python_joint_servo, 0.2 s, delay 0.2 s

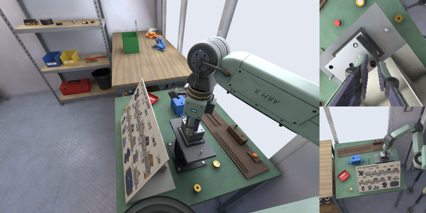R joints 89 106 -60 128 -58 102 -17, 523 -105 230, 0 0 -100, -90 44 0, 16. Torso joints 610. Base. Head 0 42. Camera 239 0 586, 74 0 -67, 0 -100 0
arm.servo_j([1.548, 1.854, -1.052, 2.238, -1.016, 1.777, -0.292])
arm.gripper.move(0.016)
torso.move(0.610)
base.move(0.000, 0.000, 0.000)
head.move(0.001, 0.734)

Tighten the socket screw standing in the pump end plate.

arm.servo_j([1.555, 1.840, -1.034, 2.253, -1.014, 1.792, -1.246])
